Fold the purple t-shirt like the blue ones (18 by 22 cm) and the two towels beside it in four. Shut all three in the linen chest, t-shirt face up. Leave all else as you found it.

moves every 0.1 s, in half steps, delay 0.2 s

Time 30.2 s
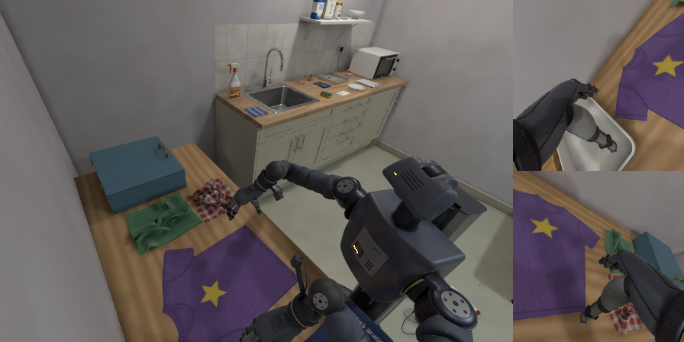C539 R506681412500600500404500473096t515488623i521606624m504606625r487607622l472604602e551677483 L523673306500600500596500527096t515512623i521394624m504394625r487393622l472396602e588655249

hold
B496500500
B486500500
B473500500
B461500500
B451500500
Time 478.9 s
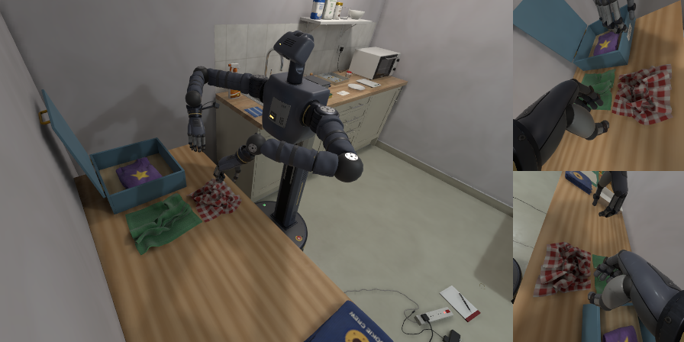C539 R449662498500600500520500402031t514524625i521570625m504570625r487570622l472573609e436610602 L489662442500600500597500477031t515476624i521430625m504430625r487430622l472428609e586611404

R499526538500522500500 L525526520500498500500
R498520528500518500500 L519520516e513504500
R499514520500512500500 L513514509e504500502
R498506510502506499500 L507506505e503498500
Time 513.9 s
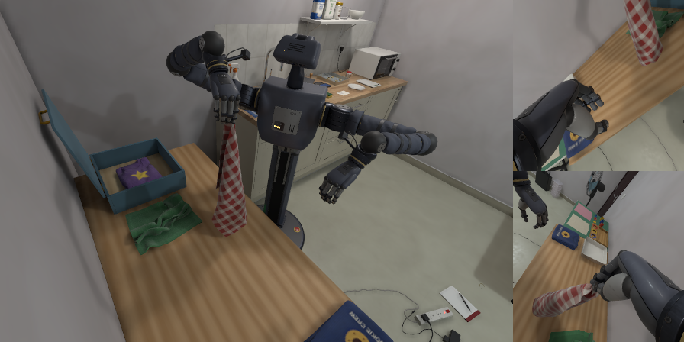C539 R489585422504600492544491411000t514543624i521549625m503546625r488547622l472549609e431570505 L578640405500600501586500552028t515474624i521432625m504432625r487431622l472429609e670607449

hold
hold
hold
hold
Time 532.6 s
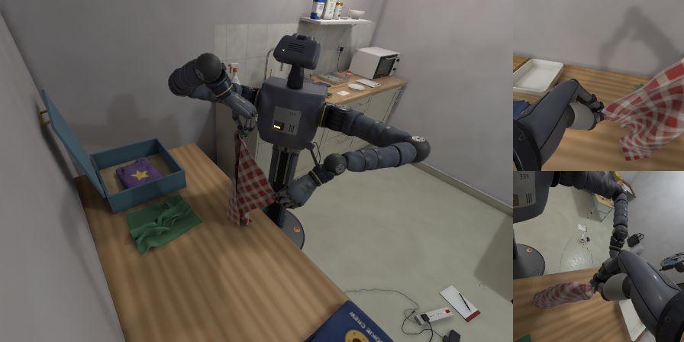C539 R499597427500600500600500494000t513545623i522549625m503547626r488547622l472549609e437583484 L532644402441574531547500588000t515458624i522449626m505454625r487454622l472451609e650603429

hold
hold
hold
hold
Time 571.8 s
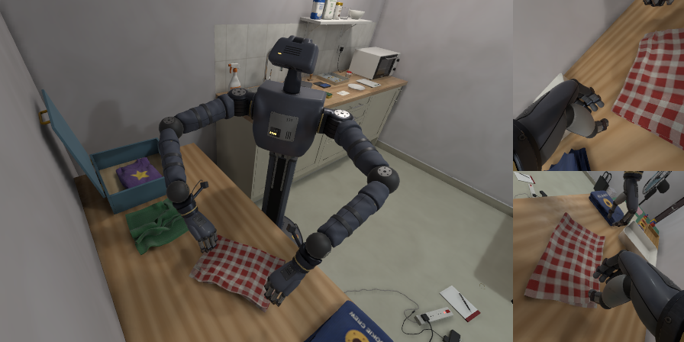C539 R473688384500600499582500443023t516528624i521566626m504566625r488566621l473568609e427623468 L535693345500600500588500548023t515472624i521434626m504434625r488434622l473432609e616617401

hold
hold
hold
hold
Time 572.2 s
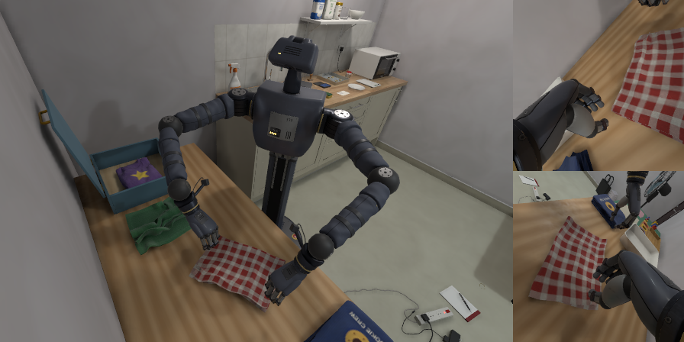C539 R474687385500600500583500444023t515528624i521566626m504566625r488566621l473568609e426623469 L536692345500600500590500544023t515472624i521434626m504434625r488434622l473432609e616618401

Re499498498 Le500498500
L500498500
R500498500e497510503 Le503506500
Re497516503 Le507512499
Re496518501 Le507516499
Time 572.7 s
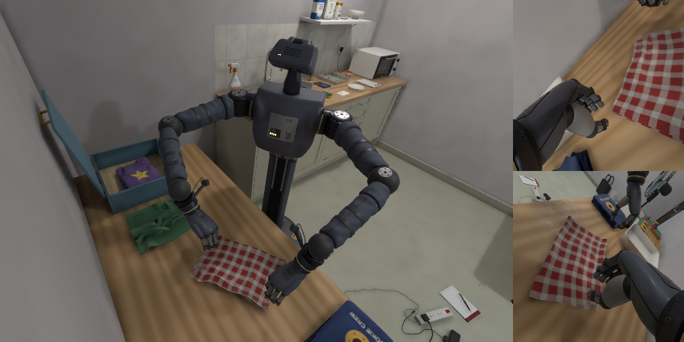C539 R474687385500600500583500444023t516528624i521566626m504566625r488566621l473568609e426623469 L536692345500600500590500544023t515472624i521434626m504434625r488434622l473432609e617619401

R500496500e496518501 Le507516502
R500496500e497520503 Le506518500
Re497516503 Le506516500
Re496518501 Le504518499
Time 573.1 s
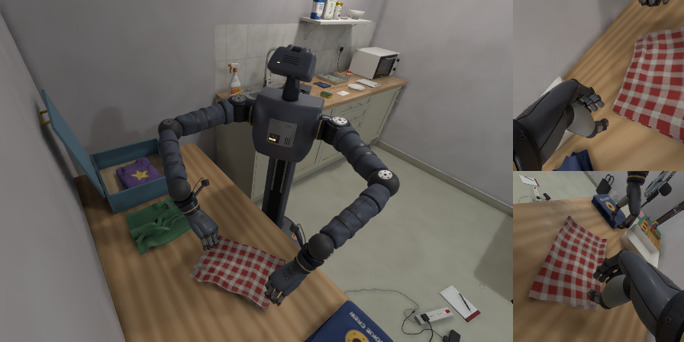C539 R474687386500600500583500444023t516528624i521566626m504566625r488566621l473568609e425627469 L536692345500600500590500544023t515472624i521434626m504434625r488434622l473432609e618622401

Re497522503 Le505520503
Re498522501 Le504522502
R500500500e500520500 Le504520502
Re500516500 Le504516502
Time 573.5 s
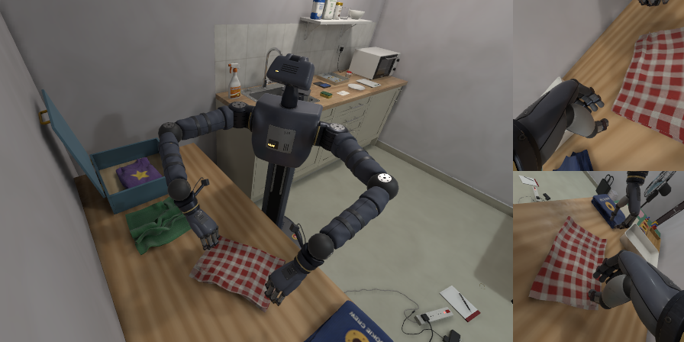C539 R474687386500600500583500444023t516528624i521566626m504566625r488566621l473568609e424632470 L536692345500600500590500544023t515472624i521434626m504434625r488434622l473432609e619627401

Re500512500 Le500512500
L498502501
R500502500e500508500 L498502501e500506500
hold
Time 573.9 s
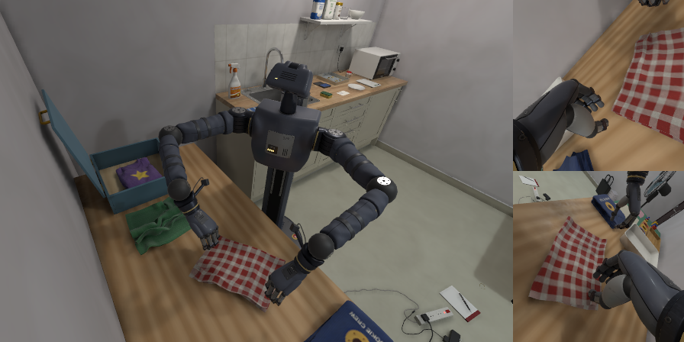C539 R474687386500600500583500444023t515528624i521566626m504566625r488566621l473568609e424635470 L536692345500600500590500544023t515472624i521434626m504434625r488434622l473432609e620630402

hold
hold
R500500500
hold
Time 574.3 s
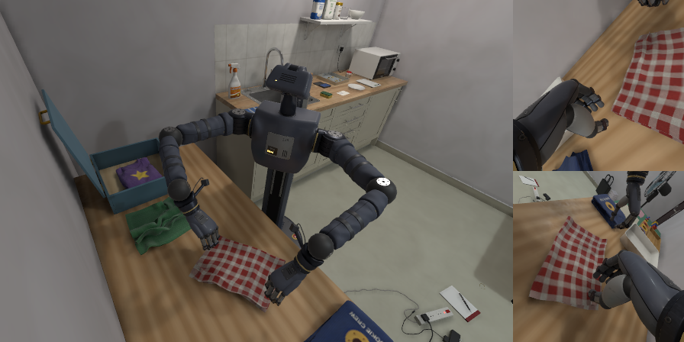C539 R474687386500600500583500444023t515528624i521566626m504566625r488566621l473568609e424636470 L536692345500600500590500544023t515472624i521434626m504434625r488434622l473432609e620630402

R506500500t499494500i500505500m500506500r500506500l500506500 L500500500500502500500t500506500i500494500m500494500r500494500l500494500
R517500501498498501500t499493500i500506500m500507500r500507500l500507500 L500500500500504500500t500507500i500493500r500493500l500493500
R533500501500496503500 L498500501501508502500
R551502501501494502500t500497500i500503500l500502500 L496502501500510503500
R562506502501494502500 L494504502498514501500m500499500
R567508501500494500500 L494504502500516500500
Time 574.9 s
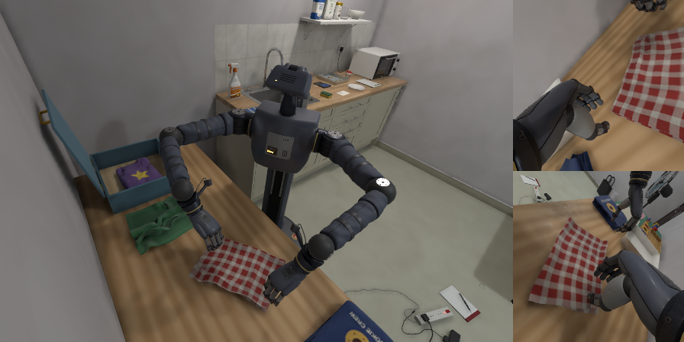C539 R478687386499600500584500445034t515522624i521571626m504572625r488573621l473575609e425635469 L535692345500600500591500541035t515478624i521428626m504428625r488428622l472426609e619631401

R567508501500494500500e523496472 L494504502501514502500
R565510502501494502500e525496471 L493506504500514503500
R564512500501492502500e528500471 L493508504498516501500
R564516500500492500500e529502469 L493510504498516501500
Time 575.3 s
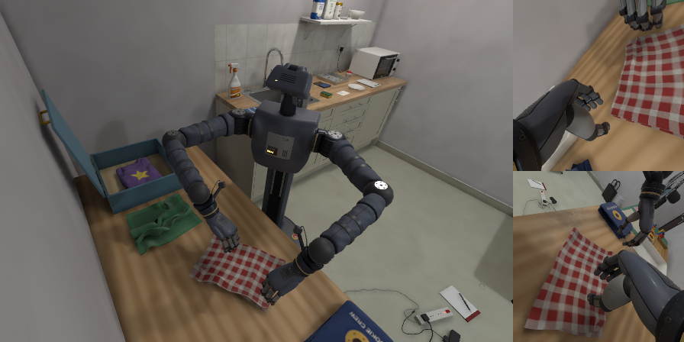C539 R494689386499600501587502450036t515521624i521573626m504573626r488573621l472575609e431635461 L534693345499600500595501530037t515479624i521427626m504428625r488427622l472425609e618635401

R564516498500494500500 L490510504500516503500
R562518499501494502500 L490510504501516502500
R562522499500492503500 L493514504500516500500
R562522499498492501500 L491514505498516501500
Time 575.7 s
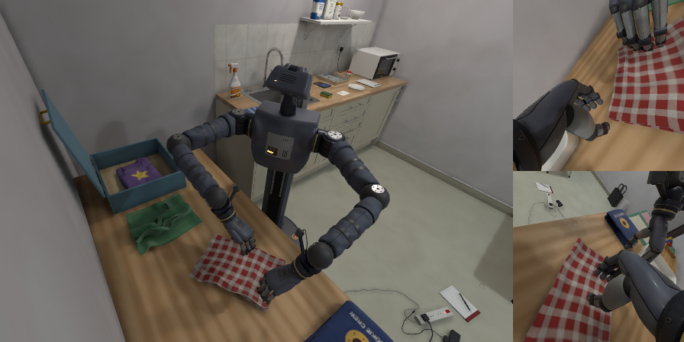C539 R507692386498600501589502454036t515521624i521573626m504573626r488573621l472575609e437635456 L532695346497600500598503519037t515479624i521427626m504428625r488427622l472425609e616637400

R561524497500494500500 L493516504500516503500
R560526496500494500500e542508472 L490520504501518502500
R558532497501494502500 L490526504500520500500
R553536497501496502500 L488532505498518501500e475518498
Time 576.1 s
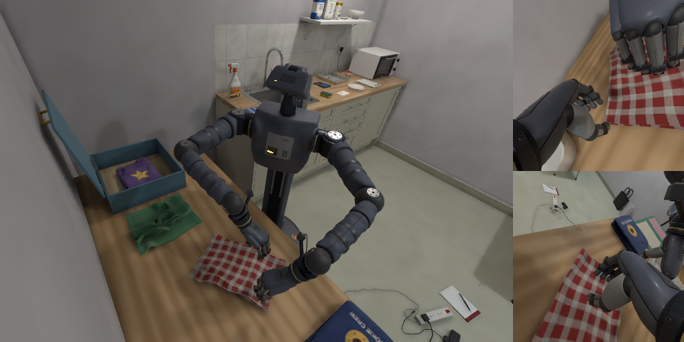C539 R522698385496600501591504460036t515521624i521573626m504573626r488573621l472575609e448638448 L530699347496600500600504505037t515479624i521427626m504428625r488427622l472425609e611643400

R548540498500496500500 L491536505500516503500e475520498
R541538496498496501500 L491536505501516502500
R534534497 L493532504500514500500
R524524497500498500500 L494524502500510500500
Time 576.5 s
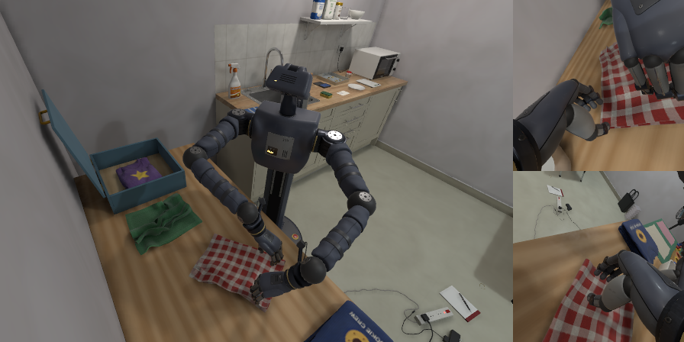C539 R532705384496600502593505463036t515521624i521573626m504573626r488573621l472575609e455641444 L528705348495600501600505493037t515479624i521427626m504428625r488427622l472425609e606646400

R514518498500498500500 L496516501
L497508503500502500500
hold
hold
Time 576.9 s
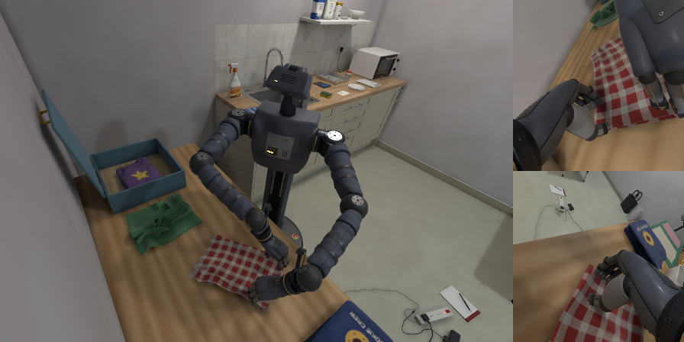C539 R538711384495600502593506464036t515521624i521573626m504573626r488573621l472575609e461645442 L526711348495600501599505485037t515479624i521427626m504428625r488427622l472425609e602650400

R498506501499500498500 L498506501
R498514501497500497500 L497514500
R497520503499500496500 L496518501499500498500
R497520503499500496500 L496518501
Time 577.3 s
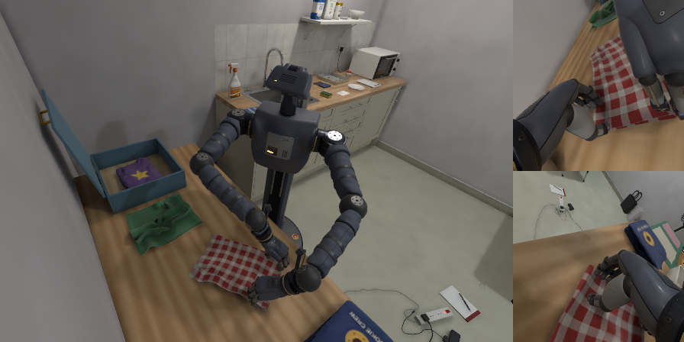C539 R538712384495600501593505464036t515521624i521573626m504573626r488573621l472575609e460646442 L526712349495600501599505484037t515479624i521427626m504428625r488427622l472425609e601650400

R497516500499500496500 L497518503
R498516501499500496500 L497516503500500497500
R498510501 L497510503
L498506501500500500500
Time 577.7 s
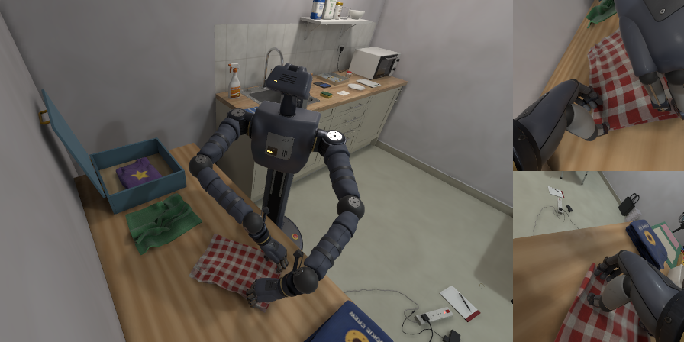C539 R538716384498600500593502465036t515521624i521573626m504573626r488573621l472575609e459650443 L526716349496600501599505484037t515479624i521427626m504428625r488427622l472425609e600652400

hold
Lt501499500
Rt500505500i500496500m500496500r500496500l500496500 Lt501495500i500506499m500504500r500505500l500505500
Rt500506500i500495500m500495500r500495500l500495500 Lr500506500
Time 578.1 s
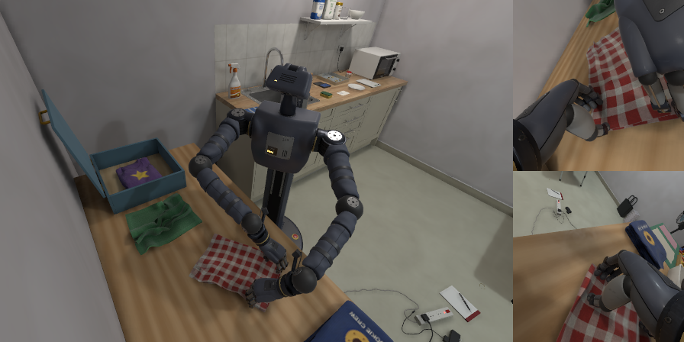C539 R538716384500600500593500464036t515521624i521572625m504572625r488573621l472575609e459651443 L525716349496600500599504484038t515480624i521427626m504428625r488427622l472425609e599653400

Rl500495500 Lt500495500i500506500m500504500r500506500l500506500
Rt500505500i500495500m500495500r500495500l500495500 Lt500495500i500504500m500504500r500506500l500505500
Rt500505500i500495500m500495500r500495500l500495500 Li500504500m500504500r500506500l500505500
Rt500505500i500495500m500495500l500495500 Lt500496500i500505500m500505500r500506500l500505500
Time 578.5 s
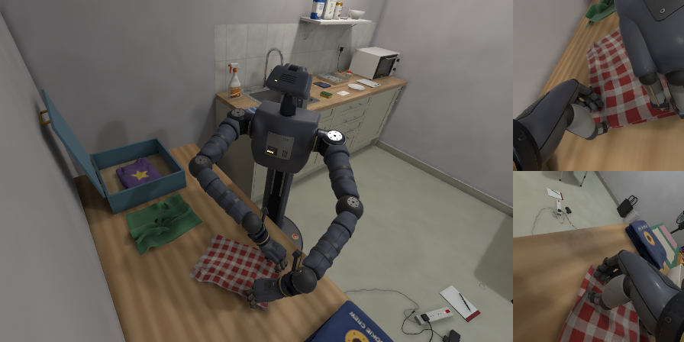C539 R538716384500600500593500464027t515526624i521567625m504568625r488569621l472570609e459651443 L525716349496600500599504484029t515476624i521433625m504432625r488433622l472431609e599653400

Rt500505500i500495500m500495500r500495500l500495500 Lt500495500i500504500m500505500r500506500l500505500
Rt500505500i500495500m500495500r500495500l500495500 Lt500495500i500504500m500505500r500506500l500505500
Rt500506500i500495500m500495500l500495500 Lt500495500i500505500m500505500r500506500l500504500
Rt500506500i500494500m500495500r500495500l500494500 Lt500494500i500505500m500505500r500506499l500505500
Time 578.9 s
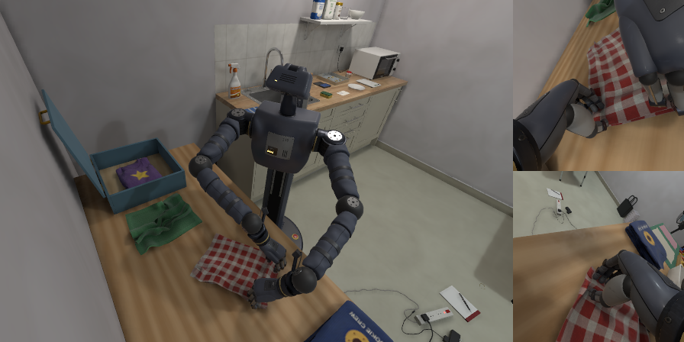C539 R538716384500600500593500464016t515531625i521562626m504562625r488562621l472563609e459651443 L525716349496600500599504484018t515471625i521439625m504438625r488442622l472438609e599653400

Rt501507500i500494500m500494500r500495500l500494500 Lt500494500i500505500m500505500r500506499l500505500
Rt501508499i500493499m500494499r500495500l500494500 Lt500493500i500505500m500505500r500506500l500505500
Rt501508499i500493499m500494499r500495500l501494500 Lt500493500i500505500m500506500l501505500
Rt501508499i500494499m500494499r500495500l501494500 Lt500492499i500506499m500506499r500504500l501505500
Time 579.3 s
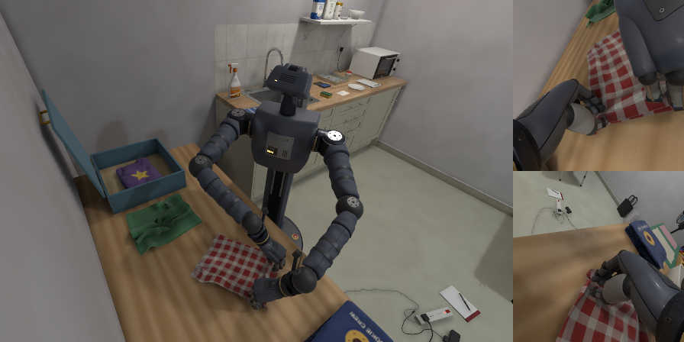C539 R538716384500600500593500464006t514535625i521556626m504557626r488556622l472556609e459650443 L525716349496600500599504484009t515468625i521445626m504442626r488449622l472444609e599653400

Rt501503499i500494499m500494499r500495500l501495500 Lt500497499i500506499m500506499l500505500
Ri500496499m500493499r500495500 Li500505499m500506499l500504500
Ri500499499m501493499r500496500 Lm501506499
Rt502512497i500495498m501497498r500497500 Lm501506499
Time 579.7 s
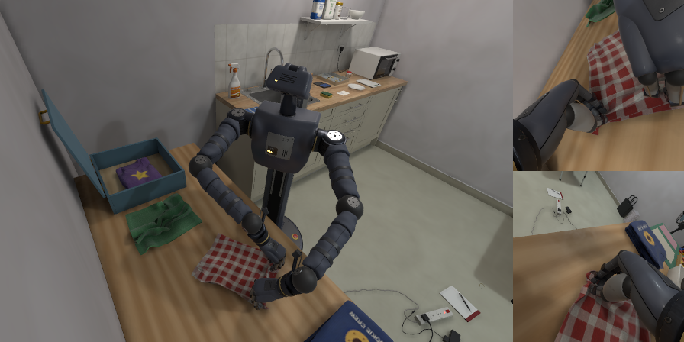C539 R538716384500600500593500464002t514536625i521552626m503553626r488550622l473549610e459650443 L525716349496600500599504484002t515466625i522451625m503447626r488453622l472450609e599653400

Rt504529489i499486495m501494496 Lt501479493i499507497m501505497
Rt506542478i498478490m501489493 Lt504464484i498515493m501508495
Rt507545473i497475487m501487492 Lt506454474i497522488m501511493
R498510501t507545473m501486492
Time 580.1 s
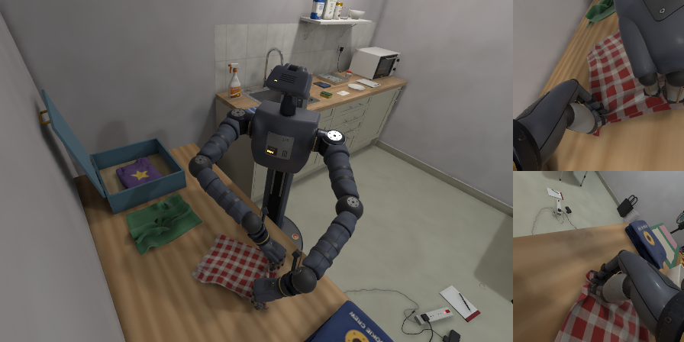C539 R538716384500600500593500464000t514538625i521552626m504553626r488547622l473549610e459650443 L525716349496600500599504484000t516464625i521451625m504451625r488453622l472451609e599653400

Lt506456474
Rt507545473i497475487
Rm500485492
R498508501 L502504499
R498502501i497474487 L502500499
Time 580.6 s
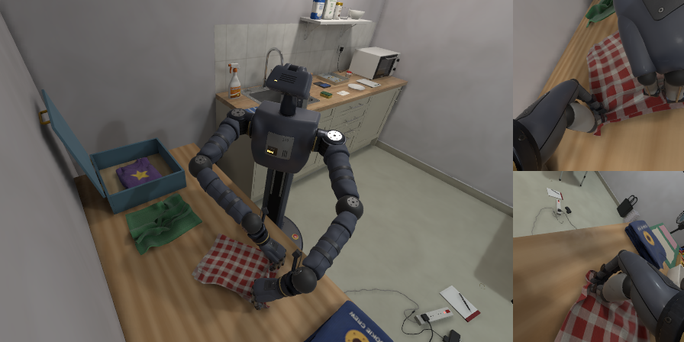C539 R538716384500600500593500464000t515538625i522552626m505553626r488547622l473549609e459650443 L525716349496600501599504484000t516463625i521451625m508451625r488453622l472451609e599653400

R497494500t508546473 L502492499
R496484501e494482500 L499478498
R496472501i497473486 L497468500
R494466502499500498500m503485493 L497466503499500498500
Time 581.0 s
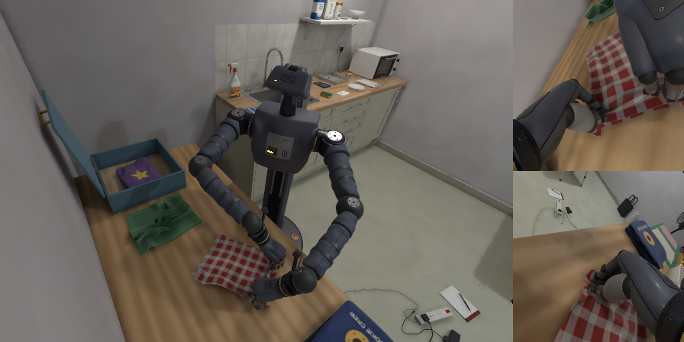C539 R538716384500600500593500464000t514539625i521553626m502552626r488547622l473549609e458650443 L525716349496600501599504484000t516463625i521451625m508451625r488453622l472451609e600652400

R493466504497500497500 L497468503
R491468505499500496500t507545473m502485492 L493468501500500497500e496474495
R490470504499500496500 L490470504500500497500
R490474504499500496500 L488472505500500497500
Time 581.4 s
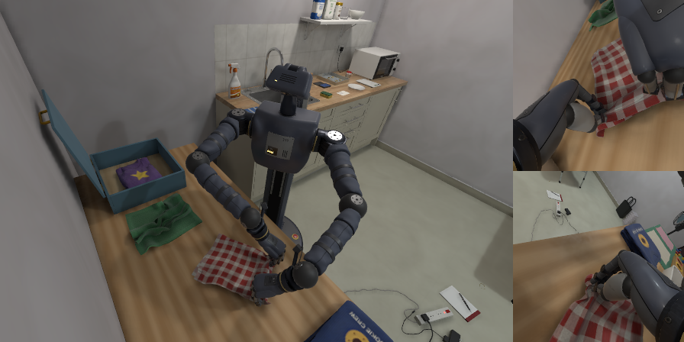C539 R536709384501600499593499464000t514542624i521547624m507553627r488547622l473549609e456646444 L525709349497600500599503484000t516463625i521451625m508451625r488453622l472451609e601649400

R491476505 L490478504500500497500
R494482502500498497500 L491484502
R496488501 L494488502
R496496501499500498500
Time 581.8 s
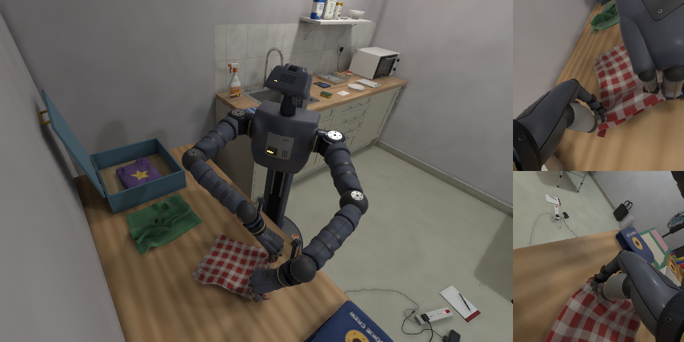C539 R534703385503600498593496464000t513543624i521547624m505554627r488547622l473549609e452644446 L522703350499600500599501484000t516463625i521451625m508451625r488453622l472451609e600644399

L500498500
hold
hold
hold
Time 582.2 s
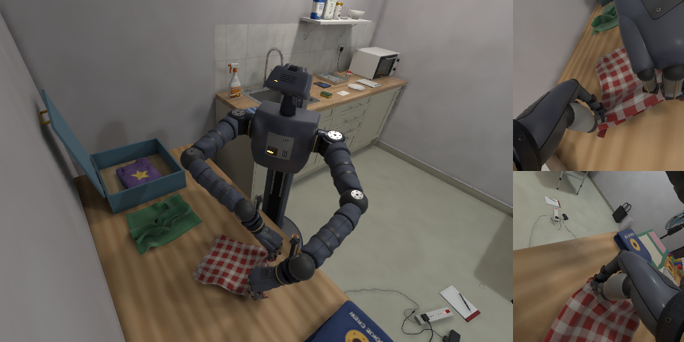C539 R533701385505600498593495465000t513543624i521547624m505554627r488547622l473549609e451644446 L522701350499600500599501484000t516463625i521451625m508451625r488453622l472451609e599643399

R495496504 L494496502499500498500
R487490506499500498500 L485490505
R478484508499500496500 L478484508500500497500
R471484509498500494500e470492518 L472482511500500497500
R468484512498500494500 L468484512499500496500
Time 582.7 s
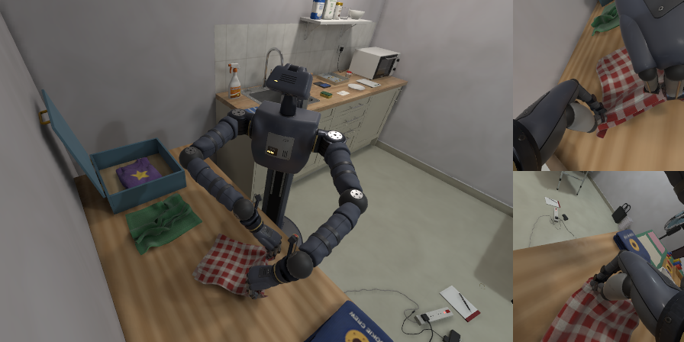C539 R532700386506600497593494465000t513543624i521547624m505554627r488547622l473549609e449643447 L520700351500600500599500484000t516463625i521451625m508451625r488453622l472451609e598643399

R468486512498500494500 L467486510
R468488512499500493500 L467488510500500497500
R465492512499500493500 L468492512499500496500
R465496512498500494500 L466494513e473486502
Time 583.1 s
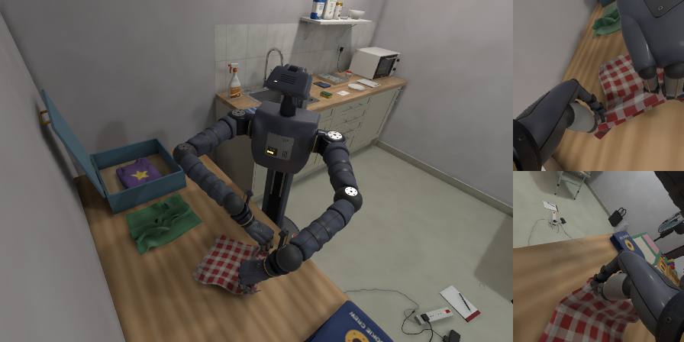C539 R525696388510599495593489465000t513543624i521547624m505554627r488547622l473549609e442643452 L513696353503600500599497485000t516463625i521451625m508451625r488453622l472451609e593640399

R466496513498500494500 L466494513499500498500
R469496511498500494500 L469496511499500498500
R474498509499500496500 L475498508500500497500
R480498507 L480498507
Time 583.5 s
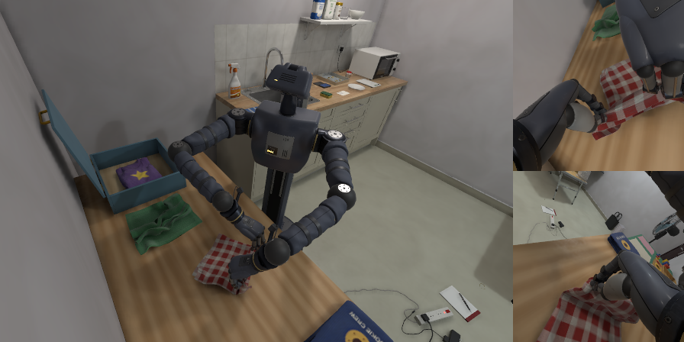C539 R517695391515599494592484465000t513543624i521547624m505554627r488547622l473549609e435644458 L506695356505600499599495484000t516463625i521451625m508451625r488453622l472451609e587638399

R485500505500500497500 L485500505
R494500502 L494500502
hold
hold
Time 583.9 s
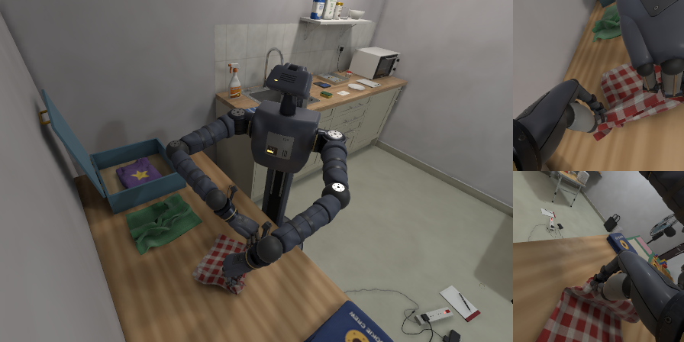C539 R513695392518598493592481465000t513543624i521547624m505554627r488547622l473549609e432646462 L501695357506600499599494484000t516463625i521451625m508451625r488453622l472451609e582638400

L502500499499500498500
R503500500 L504500499 B500500498
R504500499 L506500500 B500500495
R507500499498498501500 L507500499500498500500 B500500492
R509500498 L510500496 B500500490
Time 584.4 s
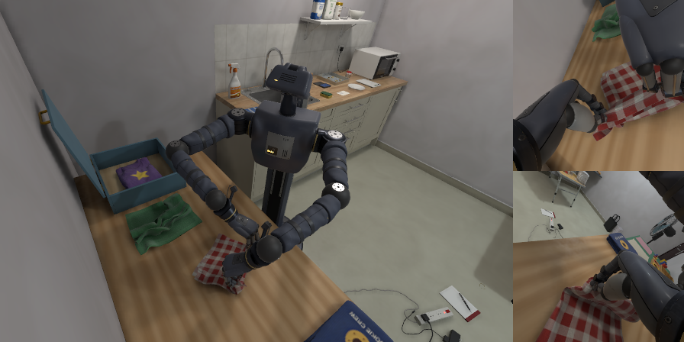C539 R513695392518598493592481465000t513543624i521547624m505554627r488547622l473549609e432646462 L502695357507600499599493484000t516463625i521451625m508451625r488453622l472451609e582638400

R513500497500498500500 L516498494500496500500 B500500487
R517498496502496499500 L520498493500496500500 B500500485
R520498493500494500500 L526500493500496500500 B500500483
R523500493500494500500 L532500491500494500500 B500500481
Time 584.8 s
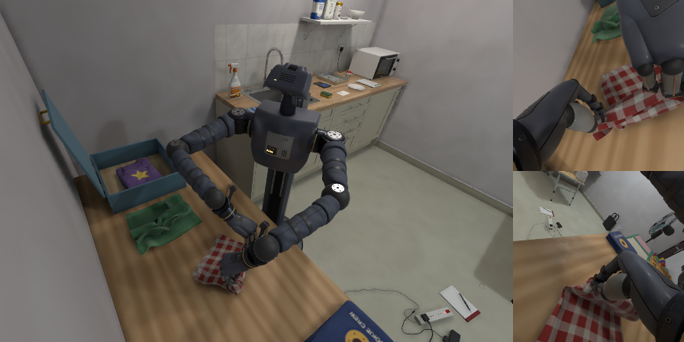C539 R512695393517598493591481464000t513543624i521547624m505554627r488547622l473549609e432647464 L499695358507600499598493483000t516463625i521451625m508451625r488453622l472451609e581638399

R528500492500494500500 L536500490500494500500 B500500480
R531500489500494500500 L539500487500494500500e537490494 B500500479
R533500490500492500500e523496475 L542500485500492500500 B500500478
R535500491500492500500 L545500485500492500500 B500500477
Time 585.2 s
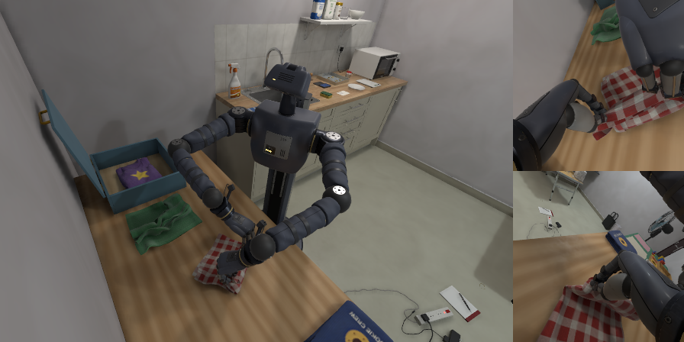C539 R510695393517598493591481463000t513543624i521547624m505554627r488547622l473549609e432647467 L497695358507600499598493482000t516463625i521451625m508451625r488453622l472451609e582638396

R536498490497492500500 L548500485500492500500 B500500477
R538498489499492498500 L548498485500492500500 B500500478
R538500489500490500500 L548498485502490499500 B500500479
R538502489500490500500 L549500484502490499500 B500500480
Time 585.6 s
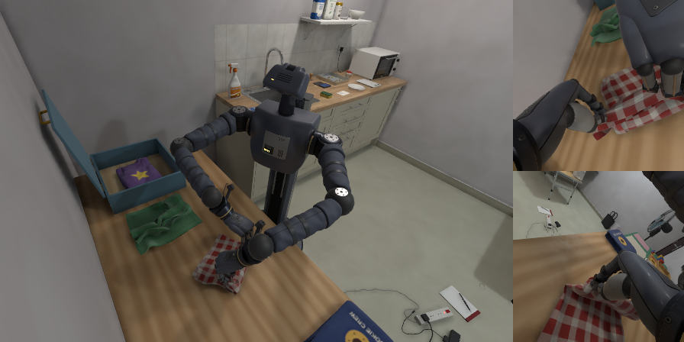C539 R509695394517598492591481462000t513543624i521547624m505554627r488547622l473549609e434647470 L496695359507600498598493481000t516463625i521451625m508451625r488453622l472451609e583636392

R536500487500492500500 L547500483500492500500 B500500481
R533498490500494500500 L544500486500492500500e543494497 B500500482
R532498491500494500500 L541500489500494500500e538494499 B500500484
R529500491500494500500 L538500489500494500500e534496500 B500500487
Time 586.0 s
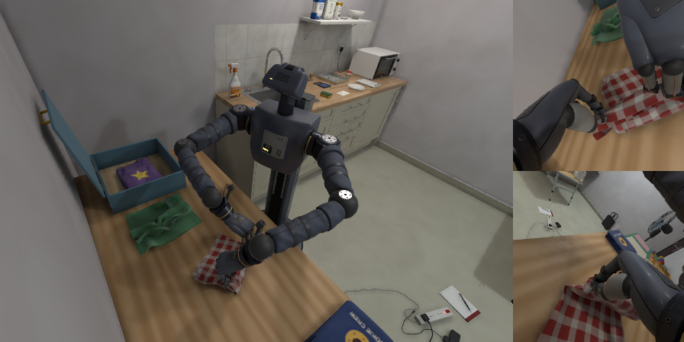C539 R510695393517598493591481463000t513543624i521547624m505554627r488547622l473549609e438649471 L497695358507600499598493481000t516463625i521451625m508451625r488453622l472451609e585636389

R528500492500494500500 L535500488500494500500e531498499 B500500489
R523500493498494501500 L531500489500494500500e527496501 B500500491
R519500494 L523500493500496500500 B500500494
R513498497500496500500 L517498496500496500500
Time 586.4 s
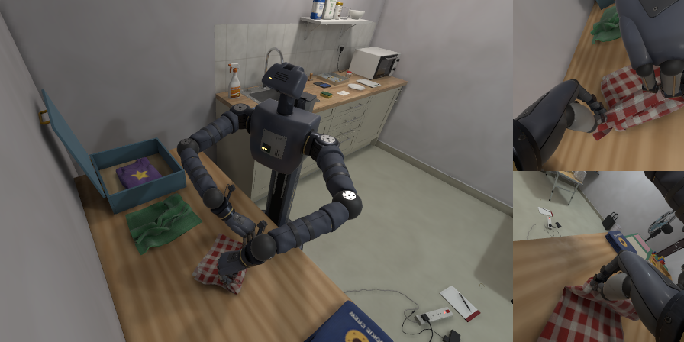C539 R511695393517598493591481463000t513543624i521547624m505554627r488547622l473549609e442649471 L499695358507600499598493482000t516463625i521451625m508451625r488453622l472451609e588635387

R510498496 L515498495
R510500496500498500500 L512500495
L509500498
R503500500 L504500499500498500500
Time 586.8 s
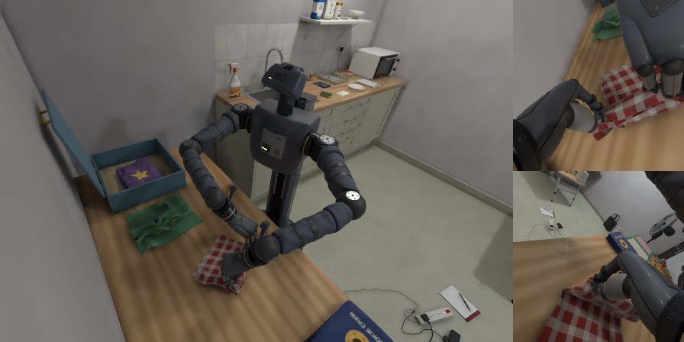C539 R513695392517598493592481465000t513543624i521547624m505554627r488547622l473549609e444649470 L501695357507600499598493484000t516463625i521451625m508451625r488453622l472451609e591635387

hold
hold
hold
R493500504499500498500 L493502504
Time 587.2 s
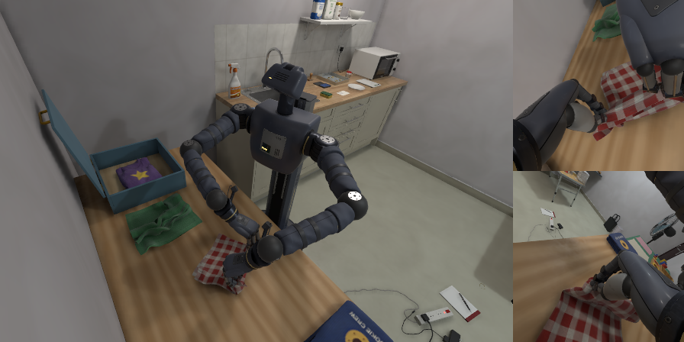C539 R514695392517598493592481465000t513543624i521547624m505554627r488547622l473549609e444649470 L502695357507600499599493485000t516463625i521451625m508450625r488453622l472451609e591635387

R484502506499500496500 L484502506500500497500
R474506509498500494500 L474506509499500496500
R467510510498500494500 L467508510499500496500
R467510510499500493500 L465512512499500496500
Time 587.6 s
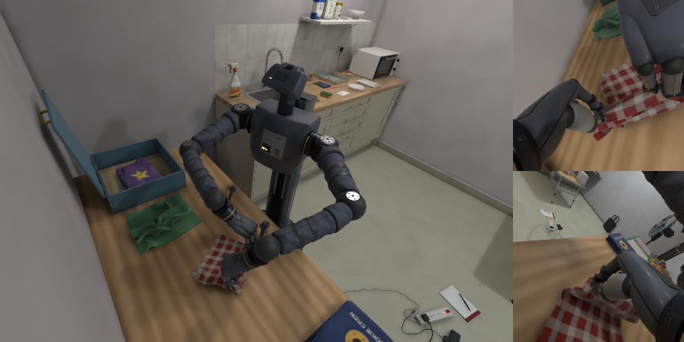C539 R512695393519598492592479466000t513543624i521547624m505554627r488547622l473549609e443650471 L500695357508600499599492485000t516463625i521451625m508450625r488453622l472451609e590635387

R468512512498500491500 L468512512499500496500
R468514512496500493500 L468514512499502496500
R468516512498500494500 L469516511499500496500
R468518512499500493500 L469518511499500496500
